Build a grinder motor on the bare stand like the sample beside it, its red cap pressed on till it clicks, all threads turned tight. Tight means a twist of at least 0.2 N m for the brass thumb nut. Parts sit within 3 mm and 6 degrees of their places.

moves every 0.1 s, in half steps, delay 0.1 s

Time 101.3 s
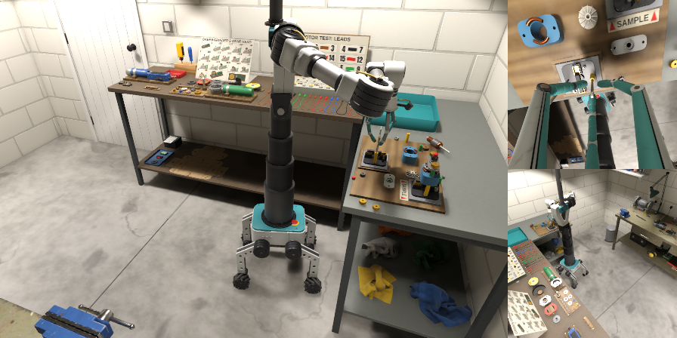C533 R629662558500600501409500459024t500482699i516510699m484509699e582584480

R505424511501594516500
R507454510499604517500
R507480510496606519500
R505492508494608520500e513490508
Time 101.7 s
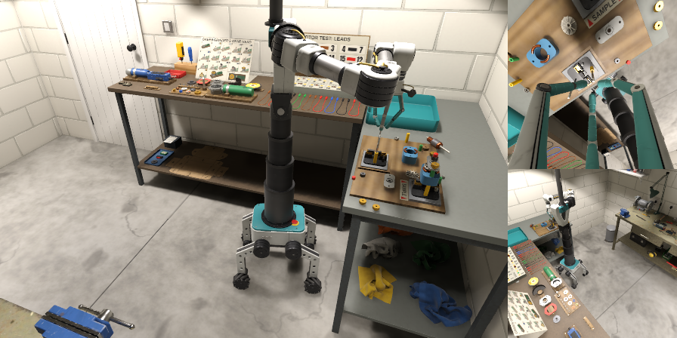C533 R629650559492600503401491512024t500482699i516510699m484509699e585580481

R507496510493606522500
R505498508491606523500
R505498508486606523500
R505500508485606524500
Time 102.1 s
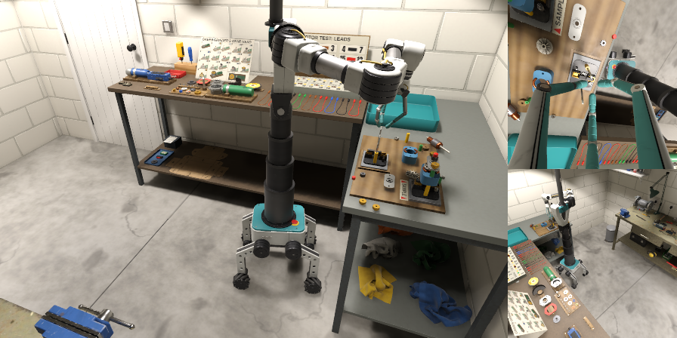C533 R630650561482598507429482568024t500482699i516510699m484509699e588579483

R507500510480604525500
R505500511479604526500e514494510
R504498509477604527500e515490512
R505498508475604528500e515488512
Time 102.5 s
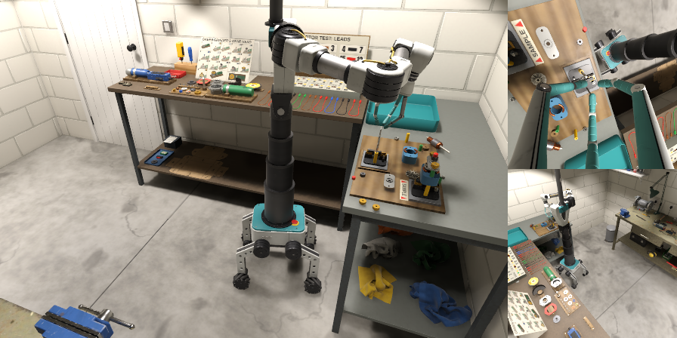C533 R631650562473596511484485598024t500482699i516510699m484509699e591578485

R505498508474602529500e516494513
R507500510471600529500e515492512
R507500510468598531500e515492512
R505500511466598532500e516490513
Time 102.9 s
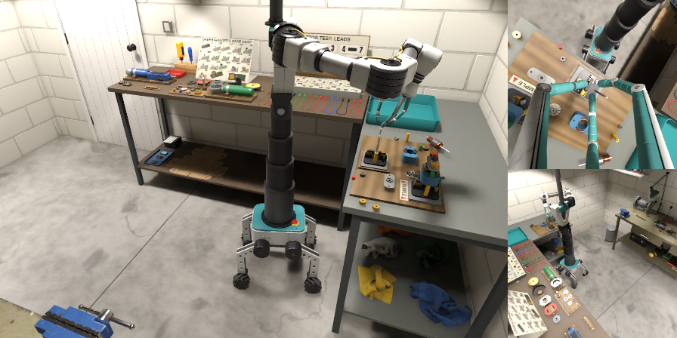C533 R631650563464592515544503590024t500482699i516510699m484509699e594576488

R505498508464598533500e517490515
R505502508460596533500
R505522508458594535500
R504546509456594536500
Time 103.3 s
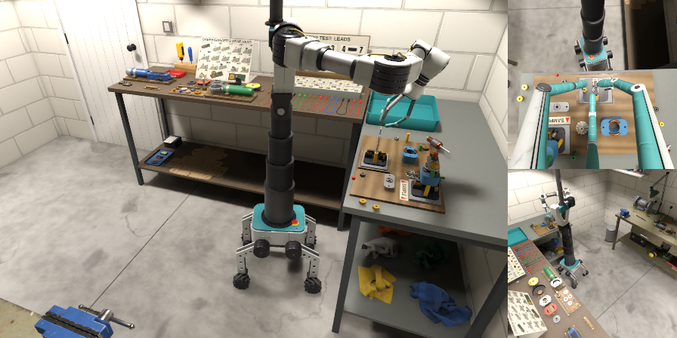C533 R632650565456588518582531549024t500482699i516510699m484509699e597575491

R505578511455592537500
R504602509454588535500e524532530
R503616508460574531500
R502616506469556522500
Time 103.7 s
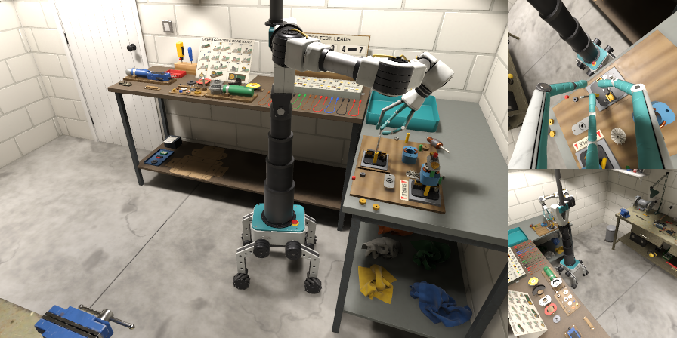C533 R633663566448583521583555491024t500482699i516510699m484509699e602580497

R501602504482532512500
R499578503
R498544501
hold
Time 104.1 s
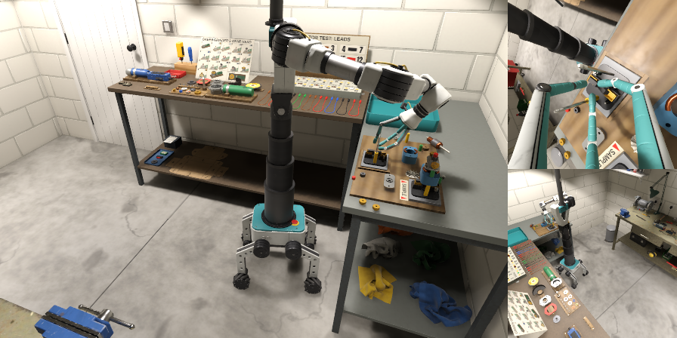C533 R633680567445580522575559470024t500482699i516510699m484509699e604587500

R497502502
hold
hold
R499498503
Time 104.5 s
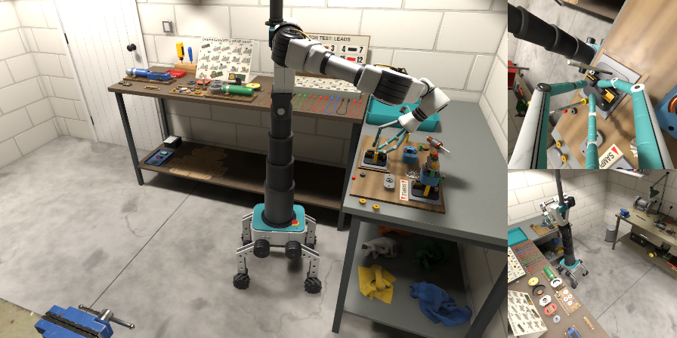C533 R633682567445581522575559470024t500482699i516510699m484509699e603588500

R499500503
R499508503
R498516504
R498518504
R498514504
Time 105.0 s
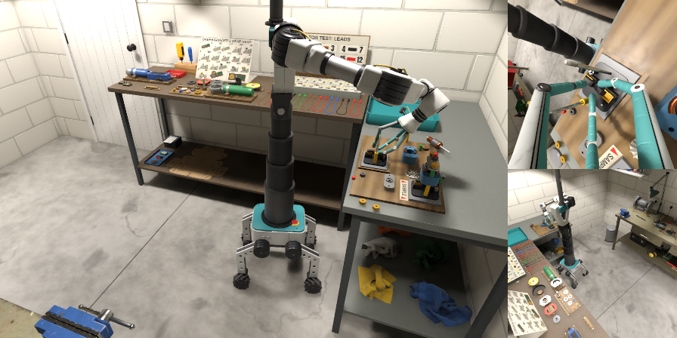C533 R633683567445581522575559470024t500482699i516510699m484509699e604589501

hold
R498502501
hold
hold
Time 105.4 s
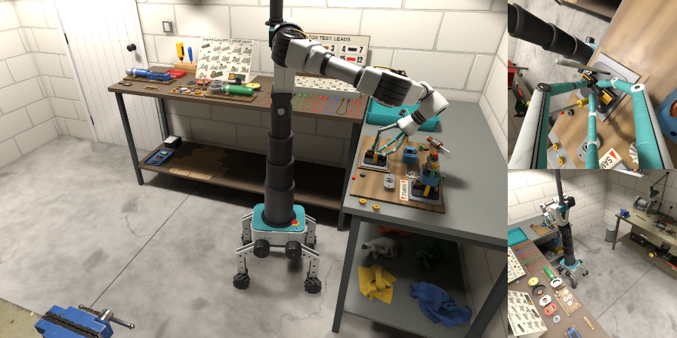C533 R633685567446581522575559470024t500482699i516510699m484509699e604590501

Rt500504500i497498500m503498500
hold
Rt500504500i497498500
Rt500504500i496498500m503498500
Rt500504500
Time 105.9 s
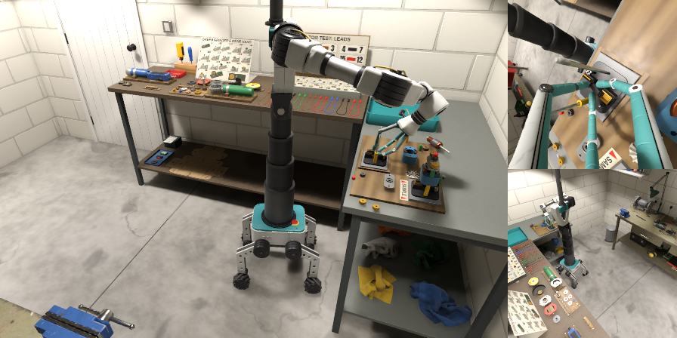C533 R633685567446581522575559470015t500487699i512507699m487507699e604590501

Ri497498500m503498500
Ri498499499
Rt500504498i493496497m507496497
Rt500508497i488493495m512494495
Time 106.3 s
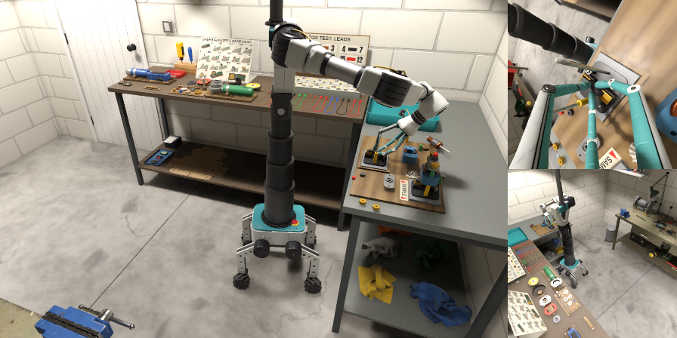C533 R633685567446581522575559470010t500490699i511506699m489506699e604590501

Rt500508497i487493495m513494495
Rm512495496
hold
hold
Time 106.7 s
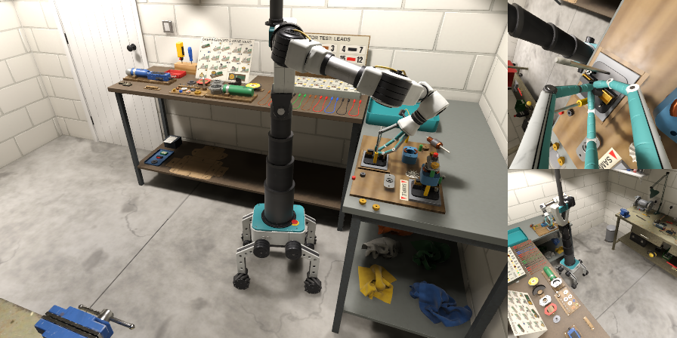C533 R633685567446581522575559470004t500495697i510503698m490503698e604590501

hold
R503496501503502512500m512497496
R509496499509502525500
R517498496513500535500
R522502493515500533500
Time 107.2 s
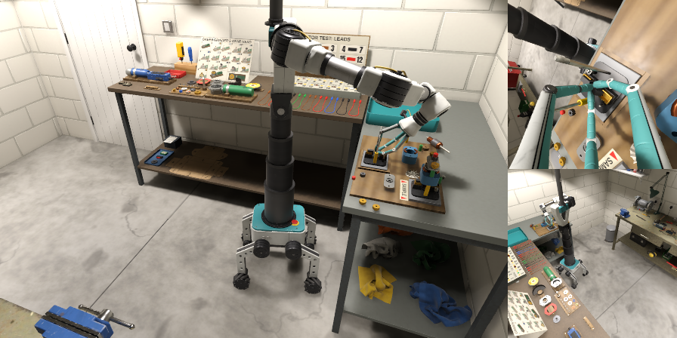C533 R633684567439575525570566471004t500495697i510503698m490503698e607593506

R522500493511500524500i488497496
R519500492507500514500
R516500495
R514502496
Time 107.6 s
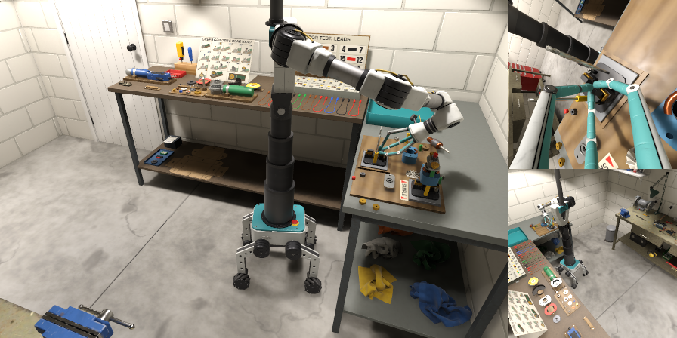C533 R637684565429564529560577476004t500495697i510503698m490503698e610597515

hold
hold
Rm512498496
hold
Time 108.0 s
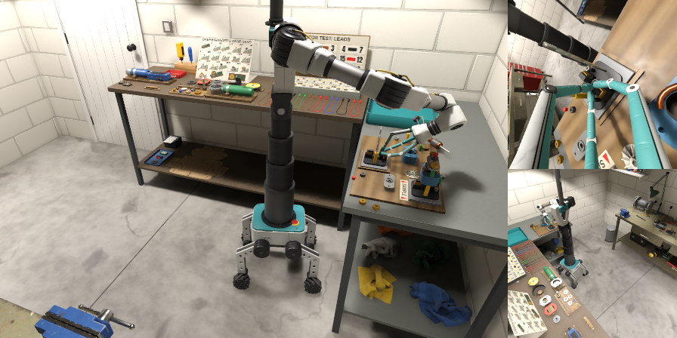C533 R638685565429564529559577476004t500495697i510503698m490503698e611598516

hold
R499496503t500501499i494498498m506499498
Rt500499500i500500501m500499500e506492506
R498494501i501501500m499500500
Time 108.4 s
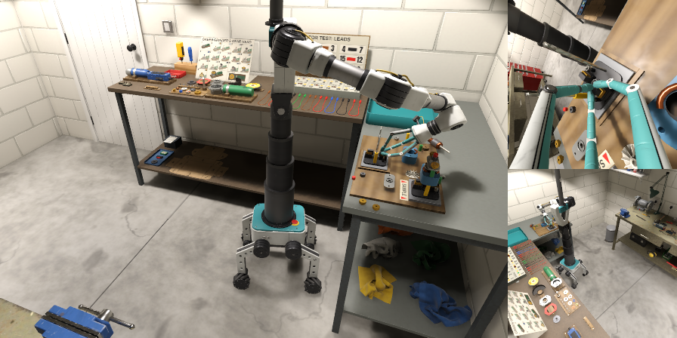C533 R638685565429564529559577476005t500495696i510503698m489503698e611597516

R497492502t500498500i501501499m499501500
R497488502t500498500i501501499m498502500
R497482502t500497500i502501500m498502500
R498474501t500492502i505504501m495504501
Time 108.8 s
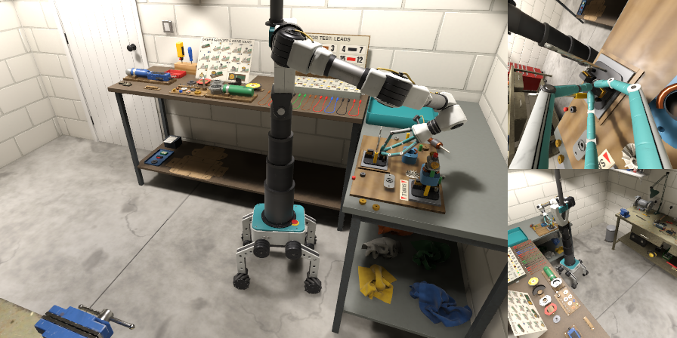C533 R638684565429564529559577476009t500493697i512504698m487504698e611596516

R497468502t500491502i504504501m497504501
R497474502t500492502i503504501m498504501
R497484502t500495501
hold
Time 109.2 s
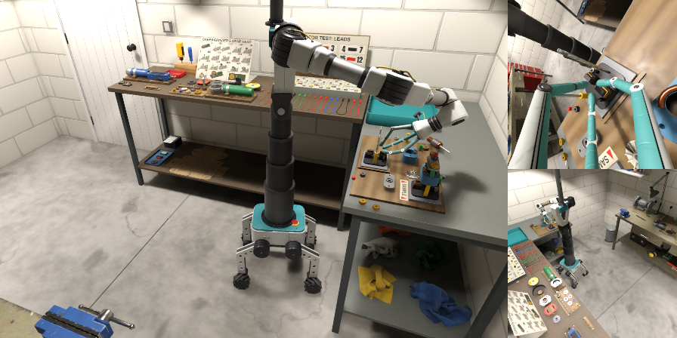C533 R638679565429564529559577476023t500483699i516508699m484509699e611594514

Ri500501500m499501500
hold
hold
R499476503t500495500i505503500m496503500
R501452504499500498500
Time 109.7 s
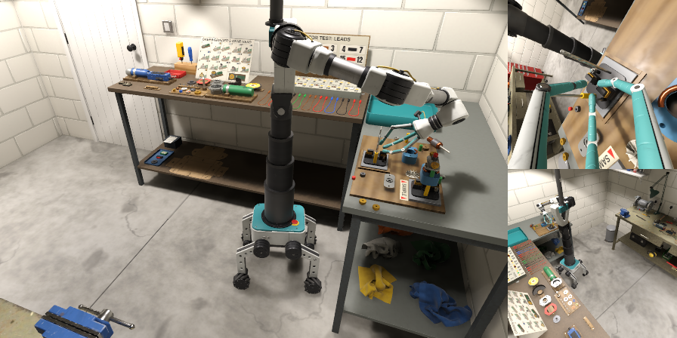C533 R638679565429564529559577476027t500480699i517510699m482510700e611593514

R509416513497500495500t500496500
R520394527494500487500
R547388558487500473500e512422500
R575400585483500459500e526420526
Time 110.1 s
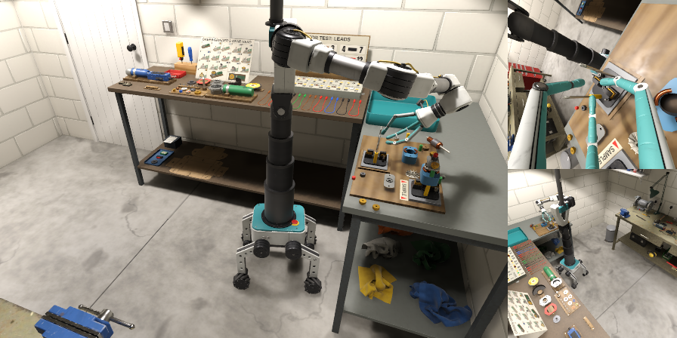C533 R642664568434570527565572473035t500476699i521512699m479512700e611584511

R592438607479500449500e537430553
R600482616477500446500e538454569
R601534618477500443500e538482580
R603576617476500442500e536506591
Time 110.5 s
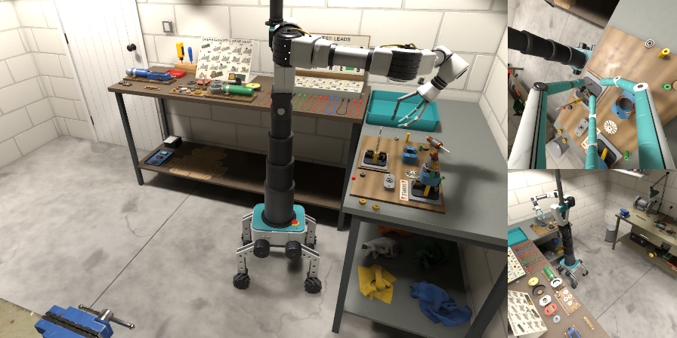C533 R658658584454587518581549467035t500476699i521512699m479512700e616575518

R601604615476500442500e533528602
R598614613476500442500e532540611
R583598598481500448500e521540598
R565574577485500459500e515536581
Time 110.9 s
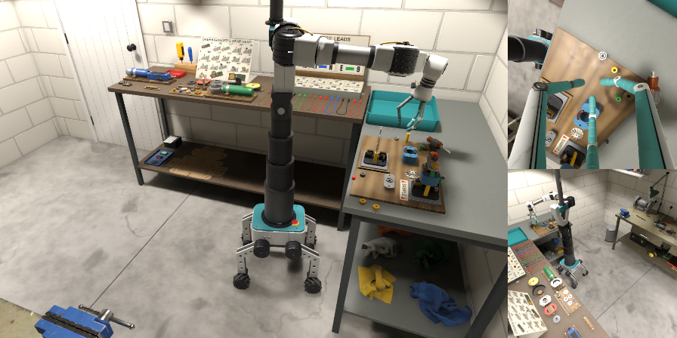C533 R679678604489599503592512462035t500476699i521512699m479512700e623580540

R538540544492500474500e507520548
R518520520
hold
hold
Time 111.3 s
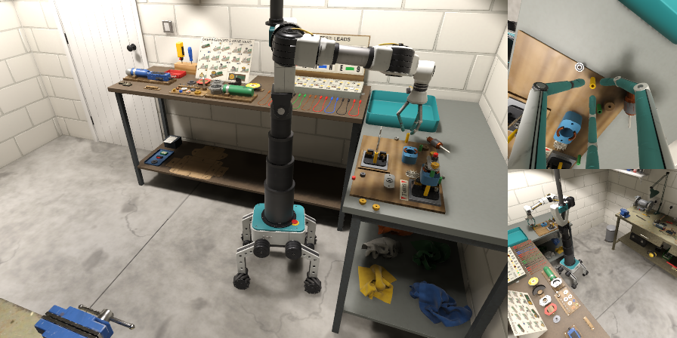C533 R685683610500600500593500462035t500476699i521512699m479512700e624582546

hold
hold
R497512502t500505500i495497500m505497500
R497526502t500511500i490495500m510494500
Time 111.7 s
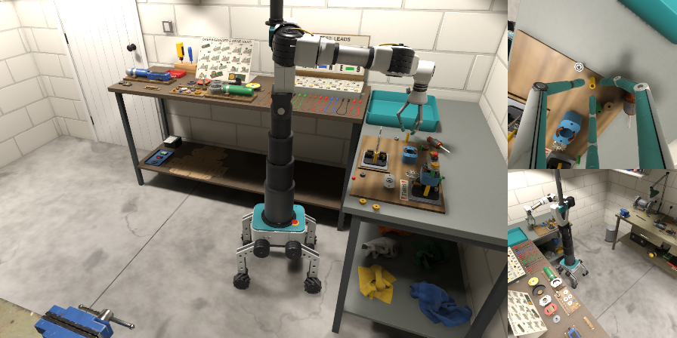C533 R685684610500600500593500462033t500477699i521512699m480512700e624582546

R497538502t500511500i490494500m510494500
R499538503t500503500i498499500m501499500
R499526503t500504499i493496498m506496498
Rt500502500i498499500m502498500
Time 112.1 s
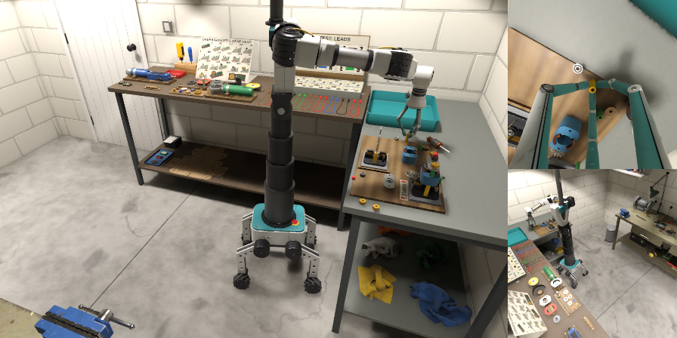C533 R685690610500600500593500462015t500486699i512507699m488507699e623586548

Rt500504500i496498500m504498500
Rt500501500i499499500m502499500
R498500501t500504498i493496497m507496497
Rt500508496i487493494m513493494
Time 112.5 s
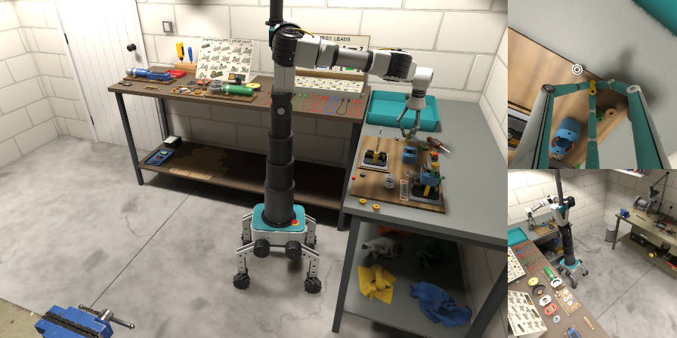C533 R685690610500600500593500462011t500488699i510506700m490506700e623586548

Rt500509496i487493494
R496494501t500508497
R484476494i488493495
R469452482500498500500m512495495
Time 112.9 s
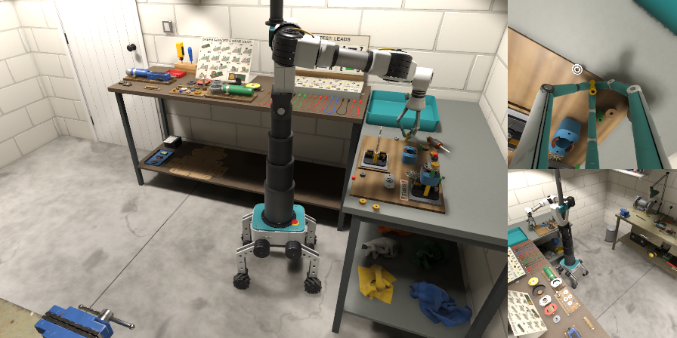C533 R684690609500600500593500462008t500489698i509506699m491505699e623586547

R436420461500494500500e490438411
R405396438500490500500e476420375
R379378421500488500500
R368372414498486501500
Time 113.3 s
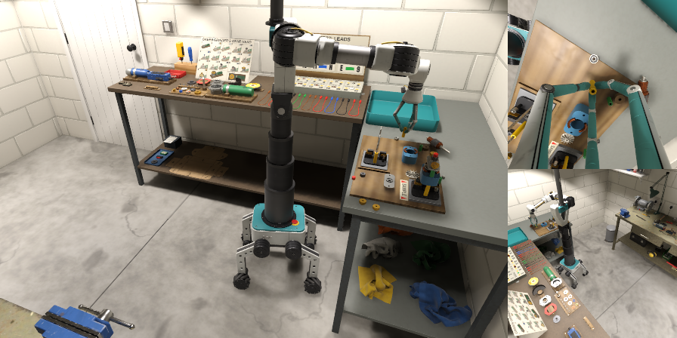C533 R671675600501600501594499467008t500489698i510506699m491505698e620574528

R365370414498486501500e434412366
R366374415499486503500
R368388419499486503500
R376410423499488503500
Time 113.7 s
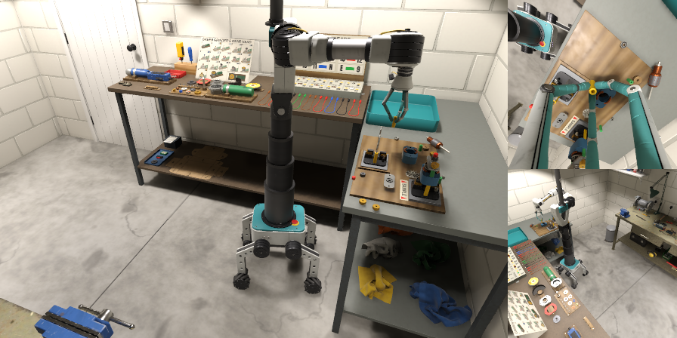C533 R649654585502600501597499474008t500489698i510506699m491505698e608560505

R405454442498490504500
R438494464
R471512485t500507498i487492494m513496495
hold
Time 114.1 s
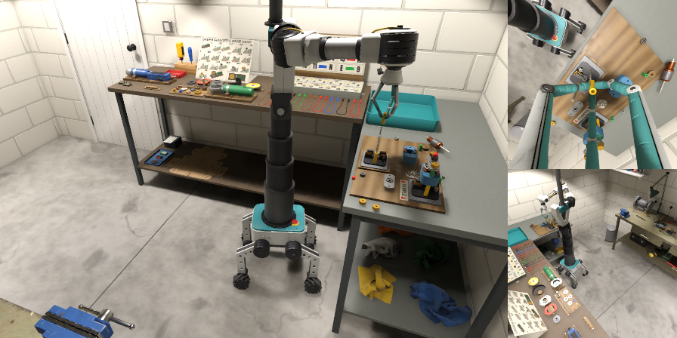C533 R636649576500600500598500479008t500489698i510505699m491505698e600558495

R497502502
hold
hold
hold
R498500501
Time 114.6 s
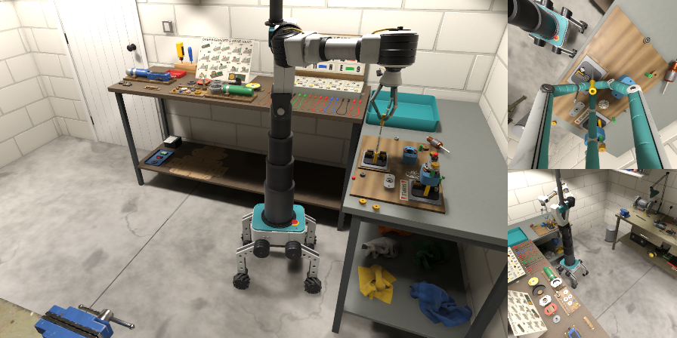C533 R636650576500600500598500479008t500489698i510505699m492505698e600558495

R498504501
R498510501
R498514501
R498512501
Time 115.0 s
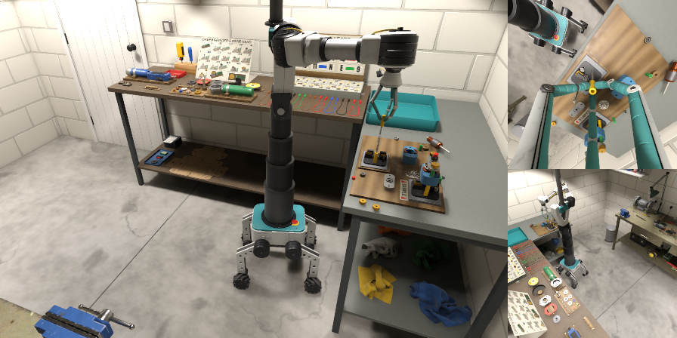C533 R636651576500600500598500479008t500489698i510505699m492505698e600559495

hold
hold
R498498504i486494495m512495496
hold
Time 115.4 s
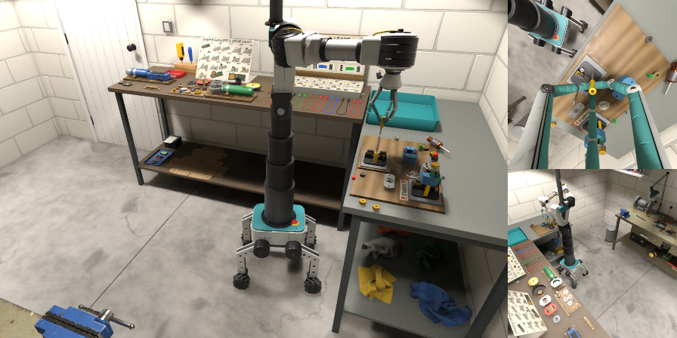C533 R636653576500600500598500479008t500489698i510505699m492505698e600560495

hold
hold
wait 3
R498516504e500504500
R498538504
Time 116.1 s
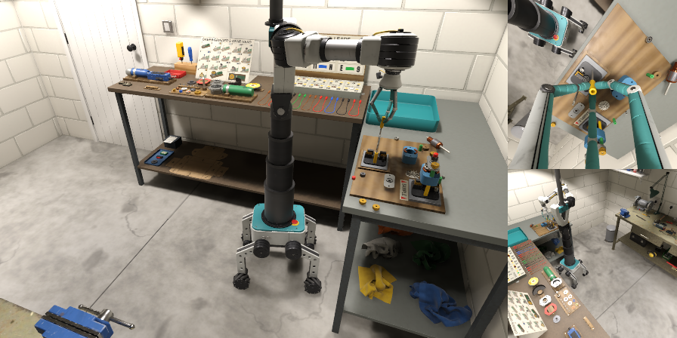C533 R636653576500600500598500479008t500489698i510506699m491505699e600560495

R497568502
R498588501
R498604501
R498612501
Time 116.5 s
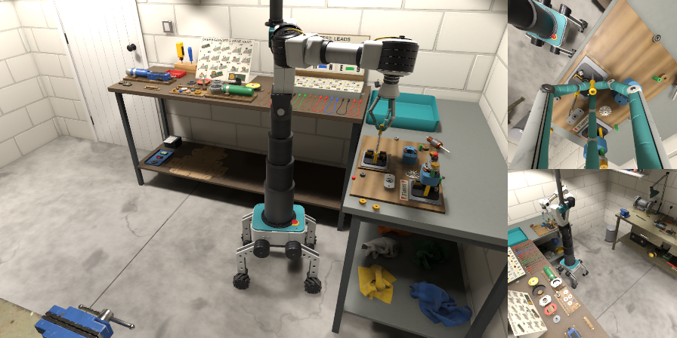C533 R636667576499600500598500479008t500489698i510506699m491505699e602567496

R498604504e507558507
R497588502e504548507
R497562502e502530503
R497542502
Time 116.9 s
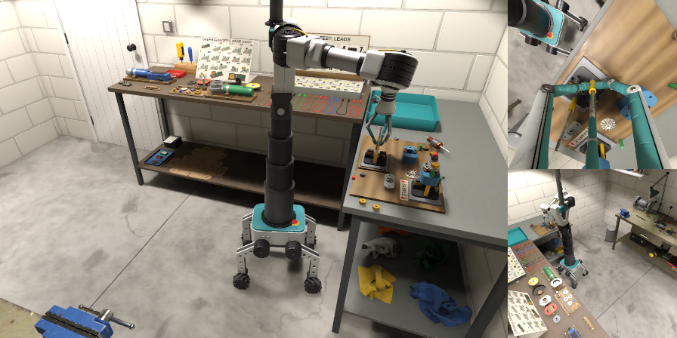C533 R636683576499600500598500479008t500489698i510506699m491505699e604576498

R498522501t500506498i486492494m513496495
R499508503
hold
hold
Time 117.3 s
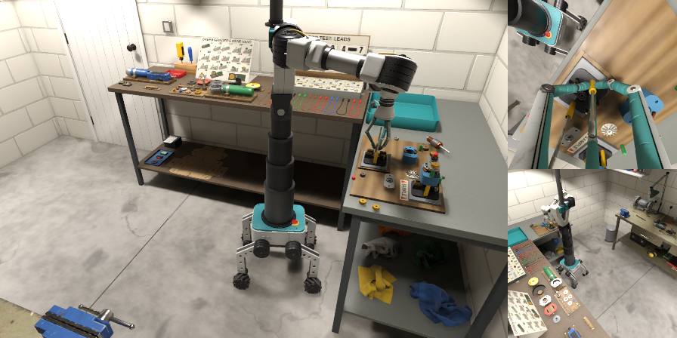C533 R636686576500600500598500479008t500489698i510505698m491505699e604577499

Rt500503499i493496497m506498497
R499496503t500501500i500500501m500500501
Rt500499500i501501500m499501500
R499492503t500498500i501501500m499501500
R498478501t500498499i502501499m499501499
R498456501t500497500i502501500m498501500
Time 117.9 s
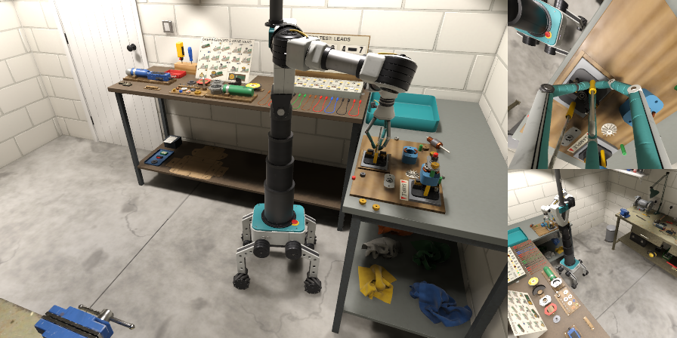C533 R636685576500600500598500479012t500488698i511507699m490506699e604577499

R497422502t500497500i503502500m497502500
R498396504t500497501i503502501m496502501
R498380504t500497501i503502501m496502501e486432485
R501374502500496500500e482428483
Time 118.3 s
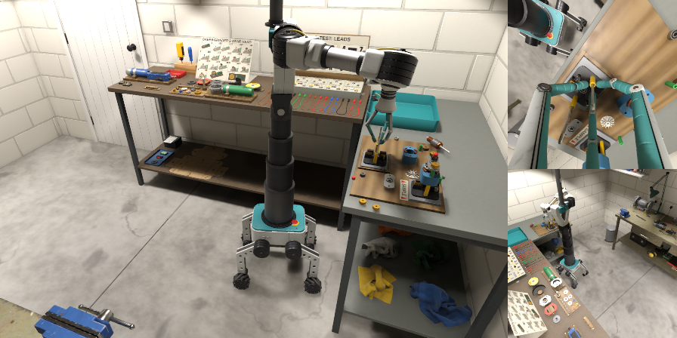C533 R636672576500600500598500479020t500484699i515509699m486508699e602569496

R510378493500482500500t500498501e479430483
R524390482500462500500e477442484
R544422469498434501500e482460488
R563454457498410501500e486480490
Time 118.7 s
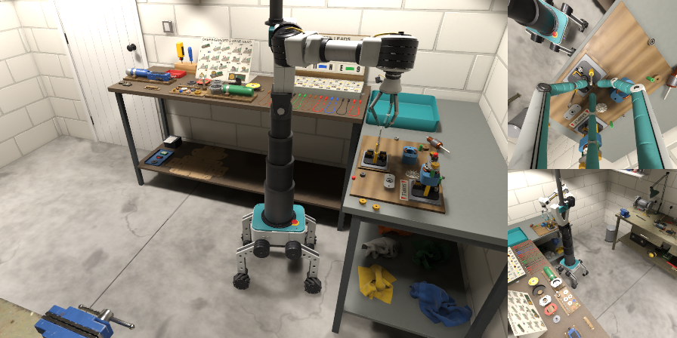C533 R639653574501600500600499492024t500481700i516509700m484509700e599558494

R573480450498396501500e493500493
R577492445500390500500e492504491
R575496446500388500500
R575498446500386500500
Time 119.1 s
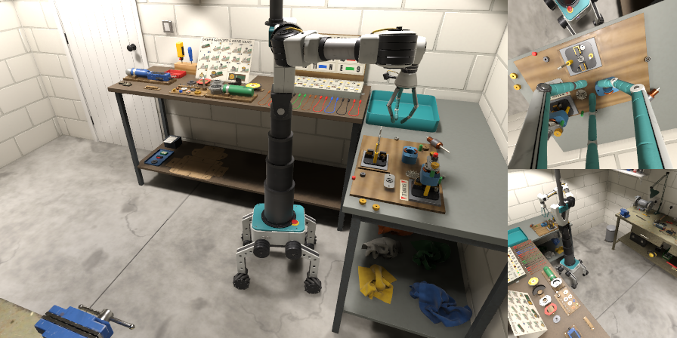C533 R651649566500600500587500549024t500481700i516509700m484509700e598558493

R575500446499386498500
R575508446499386498500e509514506
R575532446499388498500
R575560446499388498500
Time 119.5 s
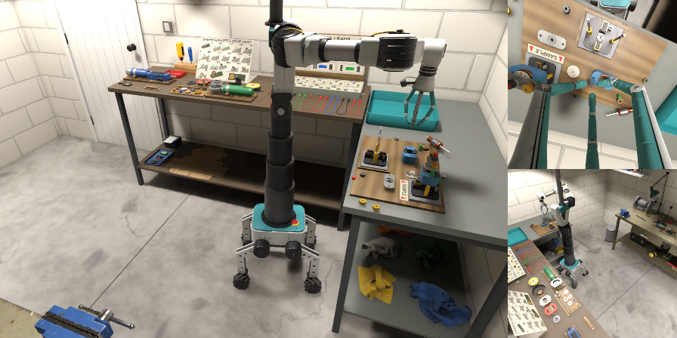C533 R664650556500600501538500592024t500481700i516509700m484509700e599560494

R575592446499388498500
R577612445499386498500e529562529
R577620445499386498500
R575624446499386498500
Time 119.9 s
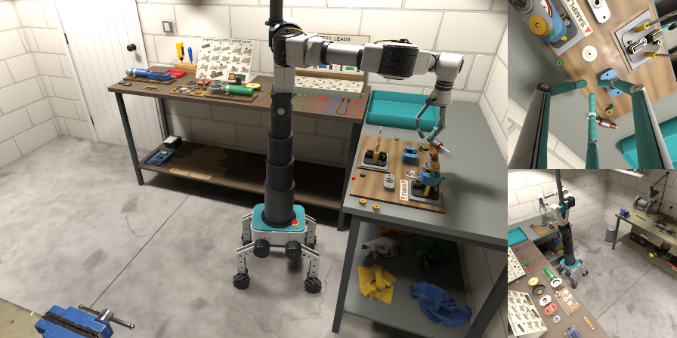C533 R678665547499600501474499597024t500481700i516509700m484509700e604570499

R573624447501388497500
R572620449501390497500
R561602455499406496500e533570562
R547576467498426497500
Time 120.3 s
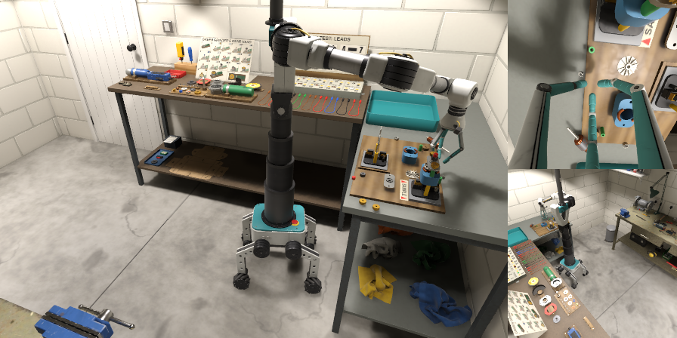C533 R691687538498600501421498561024t500481700i516509700m484509700e610584509

R528542481498454497500
R512516492
hold
hold
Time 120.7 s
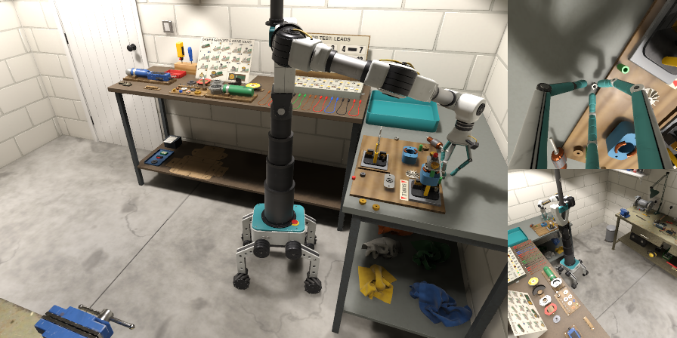C533 R696695534499600500407499538024t500481700i516509700m484509700e612588514

R497498502
hold
R499498506
R502502506
R503510508
